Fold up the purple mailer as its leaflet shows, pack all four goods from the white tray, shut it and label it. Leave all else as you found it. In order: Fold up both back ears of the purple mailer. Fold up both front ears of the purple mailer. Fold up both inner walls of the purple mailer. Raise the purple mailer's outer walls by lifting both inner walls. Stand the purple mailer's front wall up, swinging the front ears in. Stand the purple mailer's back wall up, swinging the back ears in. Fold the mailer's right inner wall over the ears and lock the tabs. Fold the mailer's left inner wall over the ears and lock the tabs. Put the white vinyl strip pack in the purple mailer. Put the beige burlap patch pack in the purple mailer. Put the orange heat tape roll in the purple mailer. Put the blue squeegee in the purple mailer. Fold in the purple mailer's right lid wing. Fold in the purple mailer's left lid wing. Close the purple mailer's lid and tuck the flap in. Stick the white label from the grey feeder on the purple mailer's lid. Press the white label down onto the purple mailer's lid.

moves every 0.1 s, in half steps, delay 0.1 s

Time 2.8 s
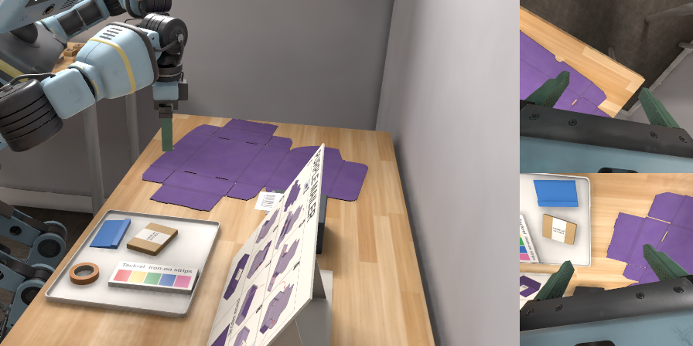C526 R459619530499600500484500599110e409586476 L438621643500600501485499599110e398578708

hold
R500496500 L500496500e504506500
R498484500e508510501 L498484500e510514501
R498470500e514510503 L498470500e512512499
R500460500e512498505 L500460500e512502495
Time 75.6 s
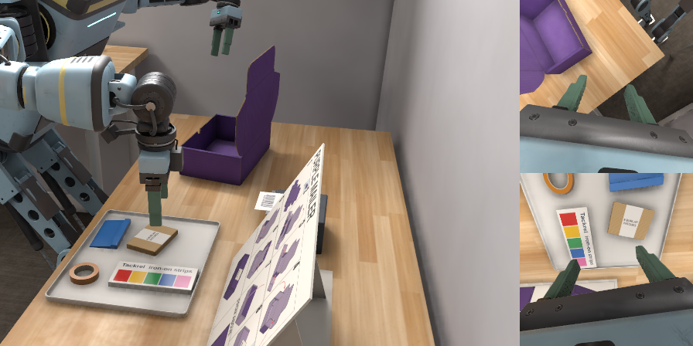C526 R461633475500600501503499600089e387574487 L479607665487590459452530582060e450578753

R499504456498512500500
hold
R502498502
hold
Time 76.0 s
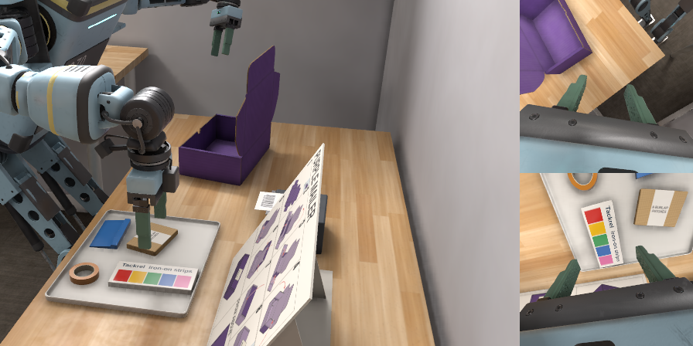C526 R461634466499600500511500599089e388574487 L479608665487591459452530583060e451579753

R502522500
R500560496
R498588494
R498594494
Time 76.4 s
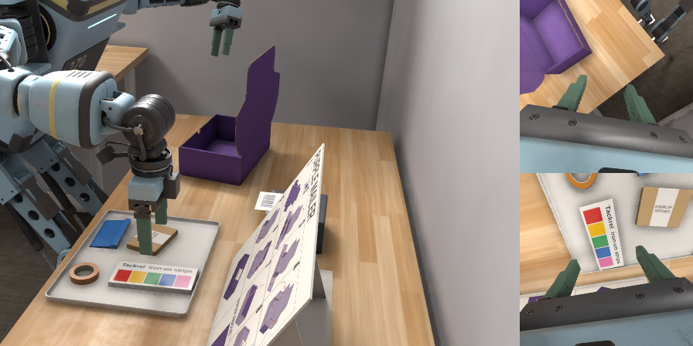C526 R461643465499600500511500599089e389577487 L479608665487591460452530583060e451579753

R500576496
R500548498
R500530500
R500524500
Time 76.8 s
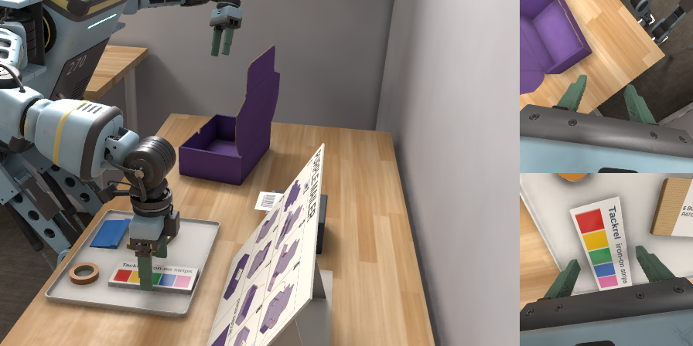C526 R461657464499600500511500599089e391581488 L479608665487591460452530583060e451579753

R500520500
hold
hold
R498500500500500500495
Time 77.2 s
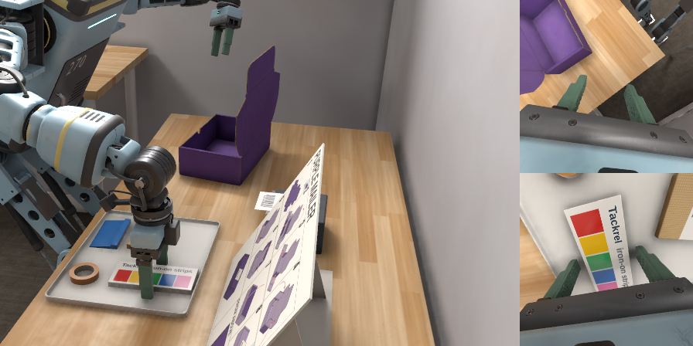C526 R461660465500600500511500599089e392582488 L479608665487591460452530583060e451579753

hold
R500500500500500500495
R500500500500500500495
R500500500500500500495
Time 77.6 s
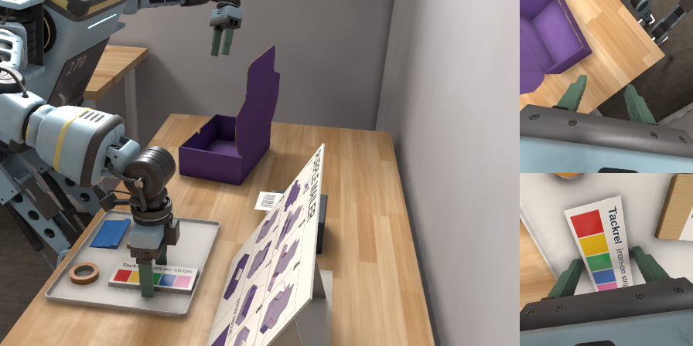C526 R461660465500600500511500599079e392582488 L479608665487591460452530583060e451579753

R500500500500500500495
R500500500500500500495
R500500500500500500495
R500500500500500500495
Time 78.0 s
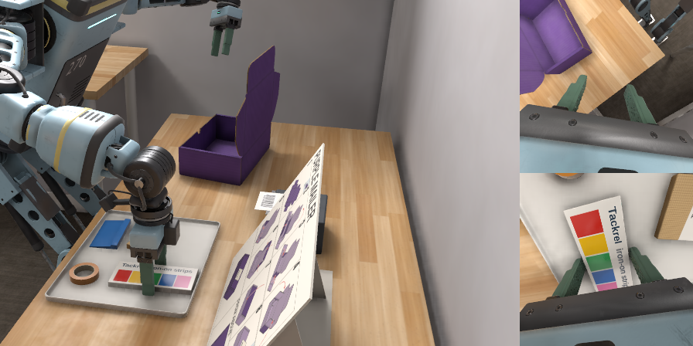C526 R461660465500600500511500599069e391582488 L479608665487591460452530583060e451579753

R500500500500500500495
R500500500500500500495
hold
hold
R500502500500500500495
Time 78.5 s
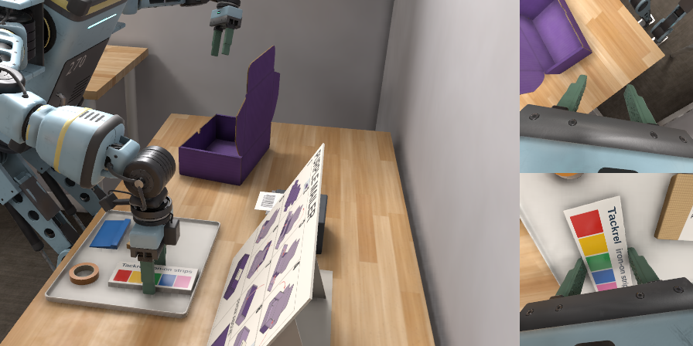C526 R461660465500600500510500599064e391582488 L479608665487591460452530583060e451579753

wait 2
R500454500
R500406500e482466495
R500384500e484462495
R498392504500498500500e486468497
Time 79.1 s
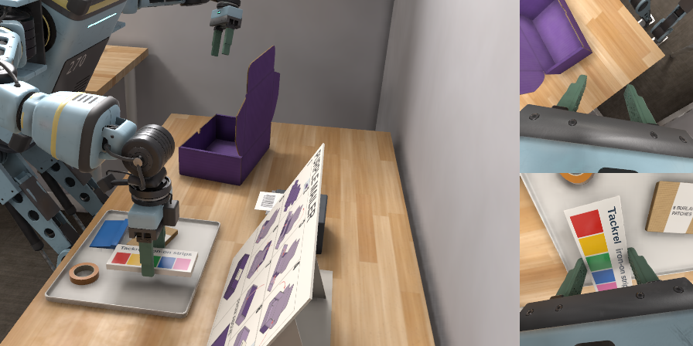C526 R461644465500600500511500599064e389577487 L479608665487591459452530582060e451578753

R499414514500492500500e488478497
R502434528500482500500
R499464552500468502500
R503480574500454500500
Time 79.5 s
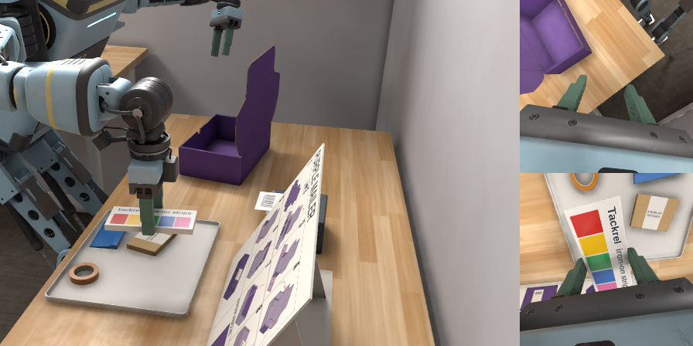C526 R461630471500600500497500600064e386573487 L479608665487591460452530583060e451578753

R502494592500444500500
R502500600500438502500
R503504604500436502500
R503504606502436500500e510494501
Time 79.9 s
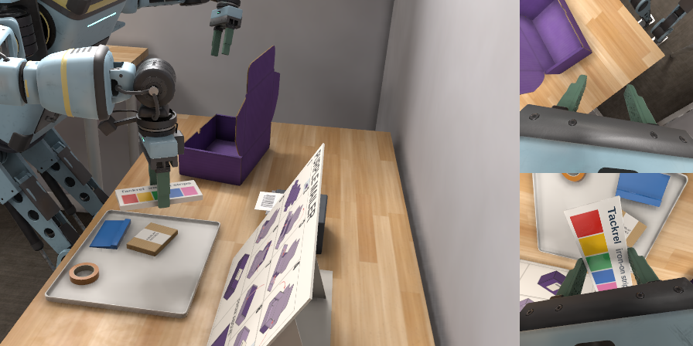C526 R461629492500600499454501589064e385574487 L479608665487591460452530583060e451578753

R503504606502436500500
R505502606500436500500
R507504614500438500500
R510504620500440502500
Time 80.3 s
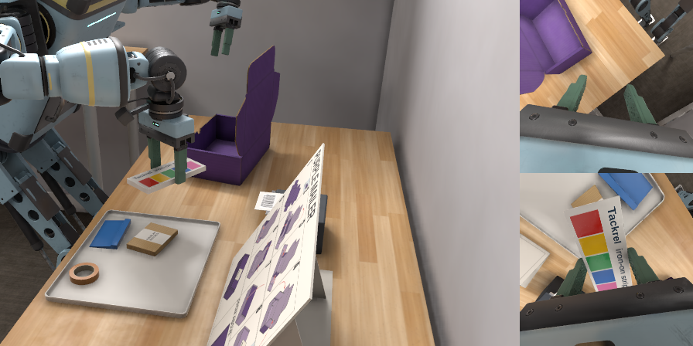C526 R462630515500600499418501557064e391573488 L479608665487591460452530583060e451578753

R516502625500450502500e572490523
R526500629502464500500e584488533
R534498630502478500500e591490540
R538500630502490500500e598494552
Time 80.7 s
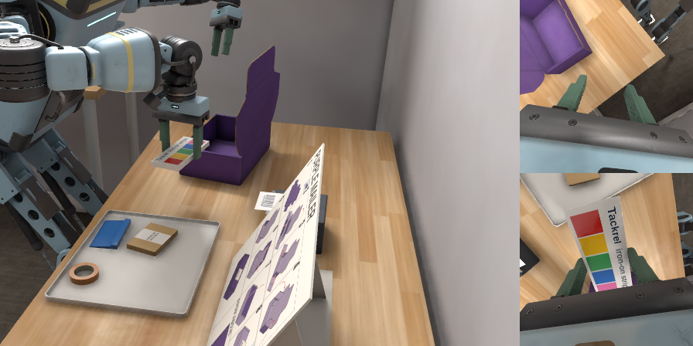C526 R467630543500600500405500531064e408571495 L479608665487591460452530583060e451578753

R542498628e598496562
R542498626e595496570
R542498626e591496580
R544496625e586498589
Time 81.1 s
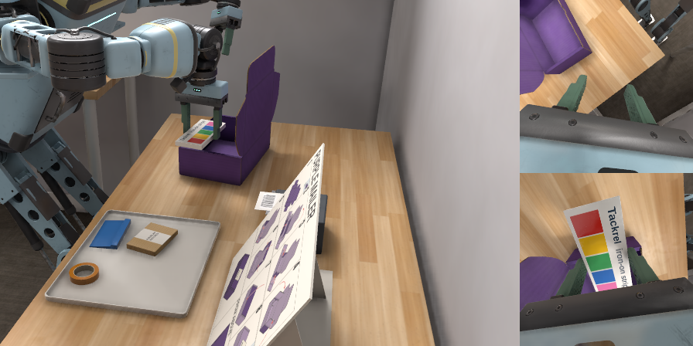C526 R476630570499600500405499531064e429570510 L479608665487591460452530583060e451578753

R542498622e578498595
R537502610e564498590
R527514582
R517532553
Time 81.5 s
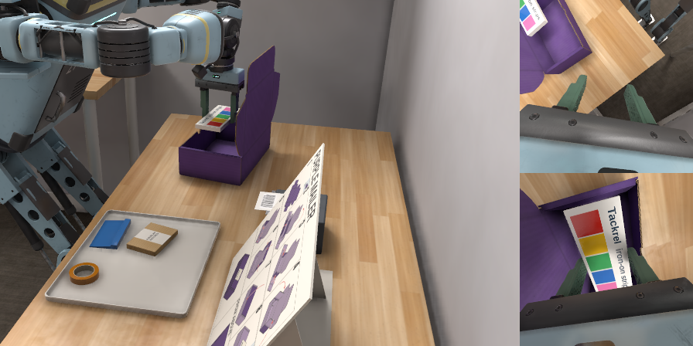C526 R484631593499600500405500531064e443570529 L479608665487591460452530583060e451578753

R510560525
R505586510
R502600502
R500600500e501548508
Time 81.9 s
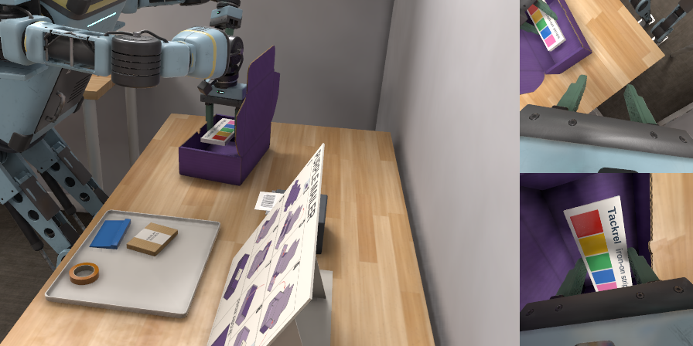C526 R485648597500600500405499531064e445580533 L479608665487591460452530583060e451578753

R500578498e501534508
R500550500500500498518
R500524500500500500500
hold
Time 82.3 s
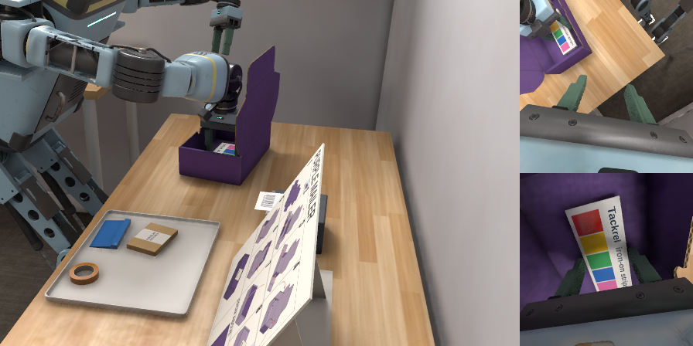C526 R485660597500600500405500530082e445586534 L479608665487591460452530583060e451578753

hold
hold
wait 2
R500456500
R500412500
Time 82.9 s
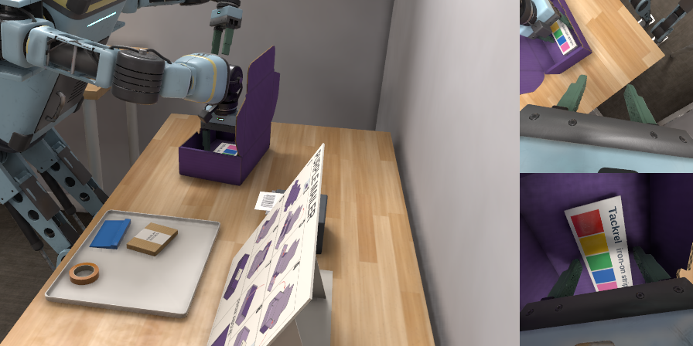C526 R485657597499600500405499531082e445584534 L479608665487591460452530583060e451578753

R500390500e499440490 L498500500
R496398498500500500506e497444490
R495414492e493454486 L500500500
R493436480e489466481
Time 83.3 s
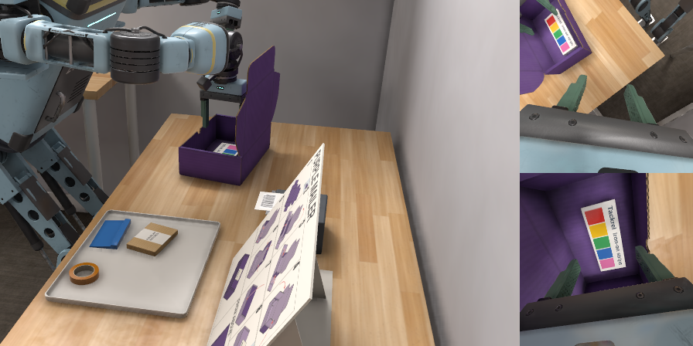C526 R485635596500600500405500531088e444573531 L479608665487591459452530583060e451579753

R487460461e482478469
R480478439e469490448
R470494412e451496427
R463500390
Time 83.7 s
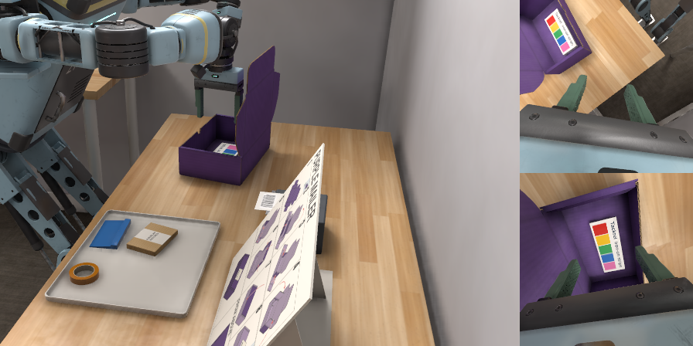C526 R481629583500600500405500531088e437570520 L479608665487590459452530582060e451578753

R460502382
R460504382
R460502382e413504425
R458504380e408498434
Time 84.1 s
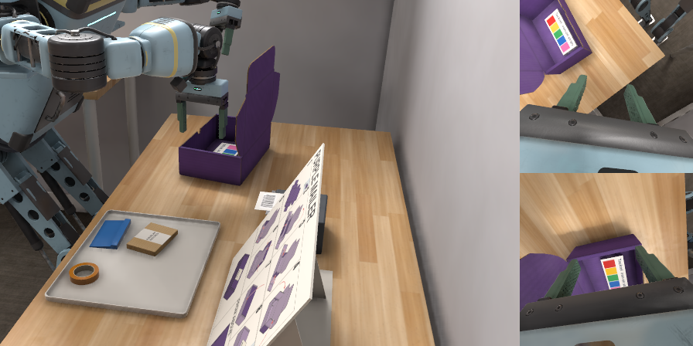C526 R472630558500600501405500531088e419571502 L479608665487590459452530582060e451578753

R460504380
R462504380
R462508380498502502500
R466506380498504500500
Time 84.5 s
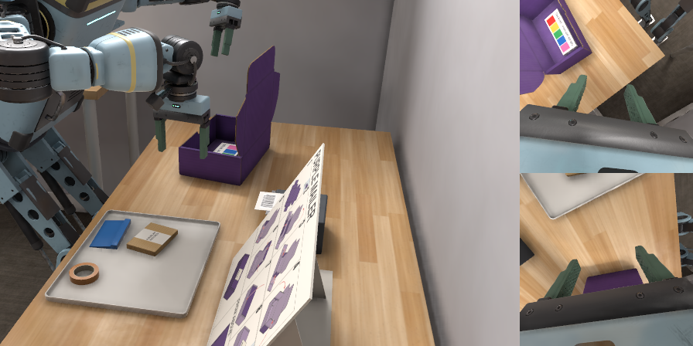C526 R464631532500600500405500531088e399572491 L479608665487590459452530583060e450578753

R470510380498506500500
R472514380500508500500
R474516379500508502500
R477516387500508500500
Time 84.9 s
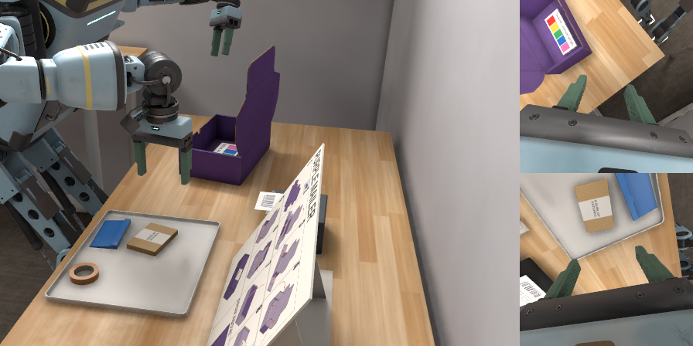C526 R458633506500600500407500536088e384575486 L479608665487591459452530582060e450578753

R485508429
R494502474498502500500
hold
hold
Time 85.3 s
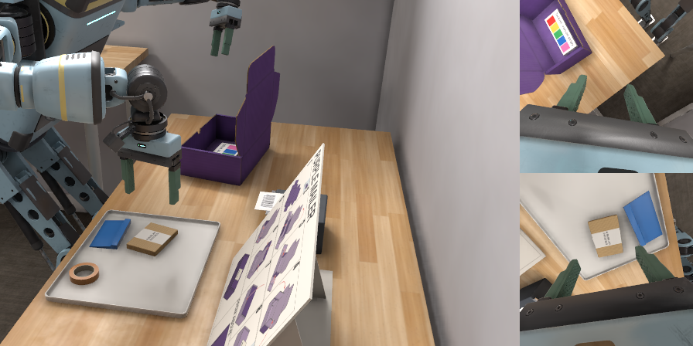C526 R456634497500600500407500538088e380575486 L479608665487591459452530583060e450578753

hold
hold
R502540504
R507580508e514510501
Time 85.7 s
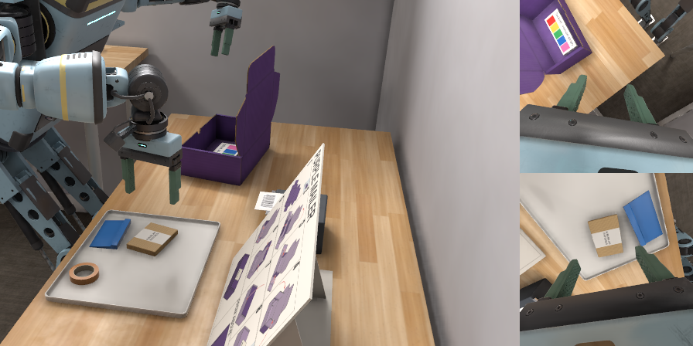C526 R456637497500600500407500538088e380576486 L479608665487591459452530583060e450578753

R507596510
R507584508
R502562506
R500538502
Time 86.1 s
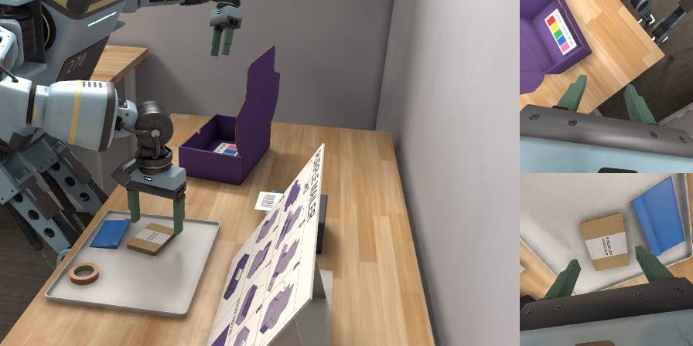C526 R457655499499600500407500538088e384579487 L479608665487591460452530583060e451578753

R500526500
R500524500
R500514500
hold
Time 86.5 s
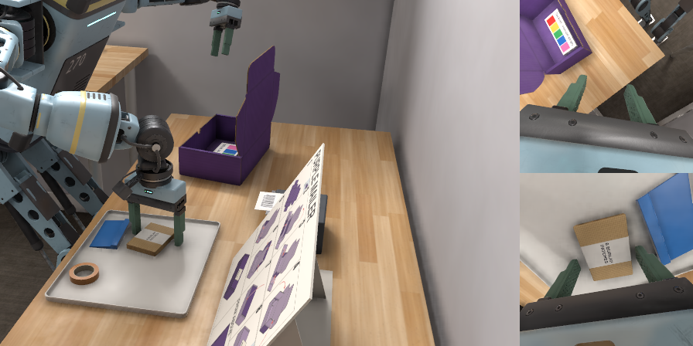C526 R457660499500600500407500538088e385580487 L479608665487591460452530583060e451578753

R500502500500500500495
hold
hold
R500502500500500500495
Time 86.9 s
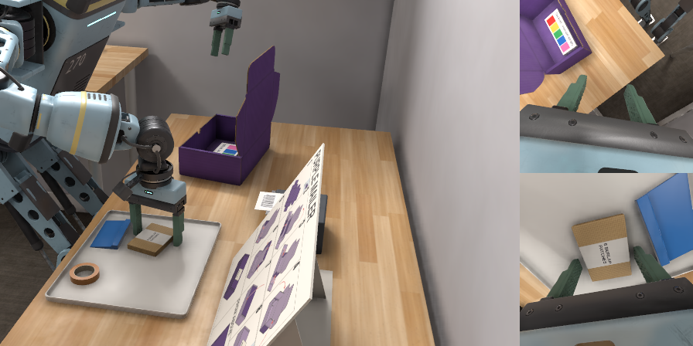C526 R457660499500600500407500538083e385580487 L479608665487591460452530583060e451578753

hold
R500502500500500500495
hold
R500502498500500500495
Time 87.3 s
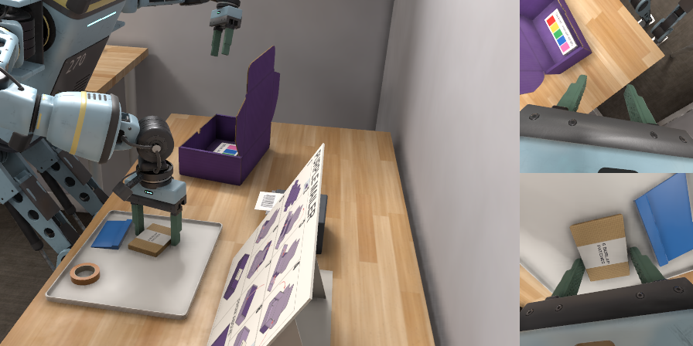C526 R457660499499600500407499538073e385580487 L479608665487591460452530583060e451578753

hold
R500502498500500500495
hold
R500502500500500500495
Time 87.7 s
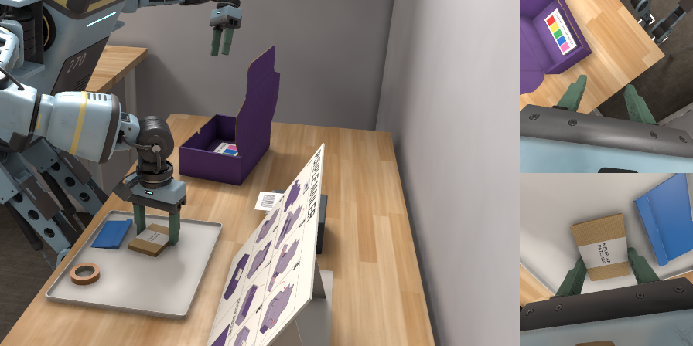C526 R457660499499600500407499538064e385580487 L479608665487591460452530583060e451578753

hold
hold
R500502500500500500505
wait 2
R500456500
R500410500
R500388500
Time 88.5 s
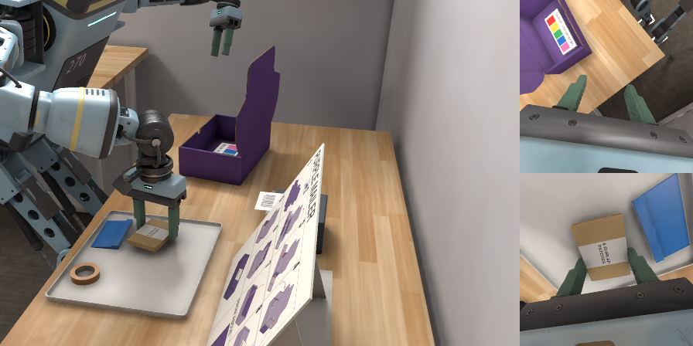C526 R457650499500600500407500538063e383578486 L479608665487591460452530583060e451578753

R498396502500500500500
R501414512e496476498
R504436524500498500500e508480501
R509460546500496500500e518486503
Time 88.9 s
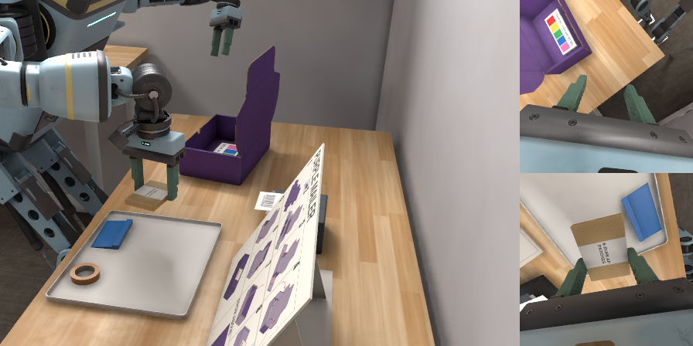C526 R457632501500600500407500537063e382574486 L479608665487591460452530583060e451578753

R512480565500496502500
R518494593500494502500
R523502615500492500500
R528506624500492500500
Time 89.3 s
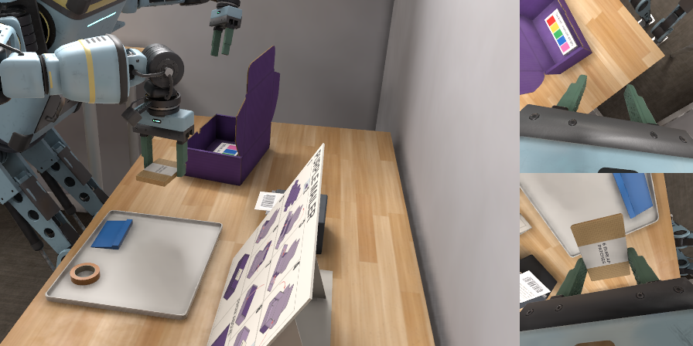C526 R461629520500600500406500533063e392573488 L479608665487591460452530583060e451578753

R532506624e584490529
R536502624502498500500
R538498624
R540500622500498500500
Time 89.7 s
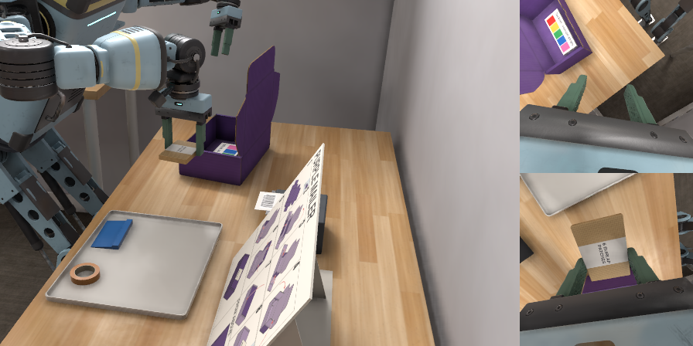C526 R468630547499600500405499531063e411571496 L479608665487591460452530583060e451578753

R542498622e594494564
R542498622e591488574
R540498622e583492579
R540498622e578494587
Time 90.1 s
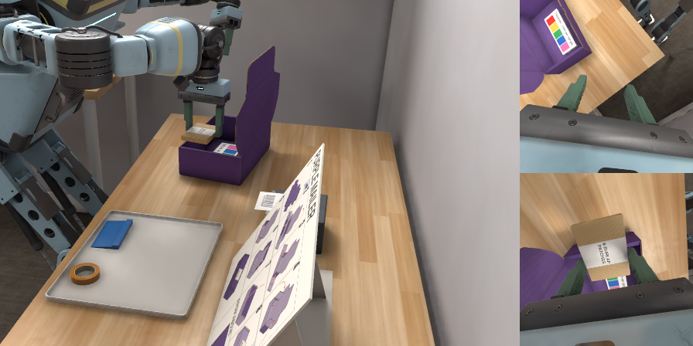C526 R477629573499600500405499530063e431570512 L479608665487591460452530583060e451578753

R540500620
R540498616502500498500
R535502608
R527512582
